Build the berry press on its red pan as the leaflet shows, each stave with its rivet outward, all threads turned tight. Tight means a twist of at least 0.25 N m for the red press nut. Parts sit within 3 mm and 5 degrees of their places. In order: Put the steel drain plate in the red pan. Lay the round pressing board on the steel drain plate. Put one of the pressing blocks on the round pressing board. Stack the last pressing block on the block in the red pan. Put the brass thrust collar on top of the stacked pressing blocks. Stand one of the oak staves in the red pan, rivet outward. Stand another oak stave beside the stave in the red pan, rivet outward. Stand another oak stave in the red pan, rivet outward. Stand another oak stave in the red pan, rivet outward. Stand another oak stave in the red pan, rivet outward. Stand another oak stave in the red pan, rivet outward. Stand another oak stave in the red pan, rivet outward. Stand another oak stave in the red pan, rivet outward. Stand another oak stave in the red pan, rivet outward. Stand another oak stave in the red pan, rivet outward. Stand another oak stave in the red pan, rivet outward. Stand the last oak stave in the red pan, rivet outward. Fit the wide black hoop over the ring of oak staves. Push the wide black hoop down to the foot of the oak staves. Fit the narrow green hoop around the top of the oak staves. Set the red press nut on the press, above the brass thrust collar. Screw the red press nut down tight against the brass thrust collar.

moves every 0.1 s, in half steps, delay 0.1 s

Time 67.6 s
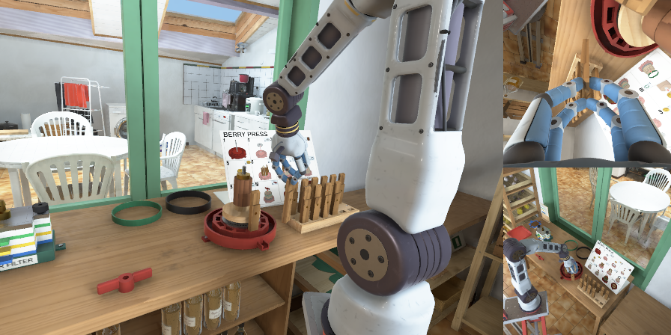C516 R530562447522590537414500550003t519489646i518509646m482504646r482493646e559452358

R448502485
R474502495499496502500
R488500497
R494500498
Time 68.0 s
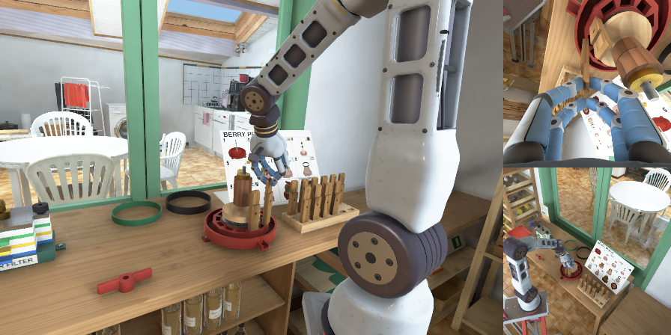C516 R520562444519590538411500545003t519489646i518509646m482504646r482493646e558452359

hold
R499500502
hold
hold
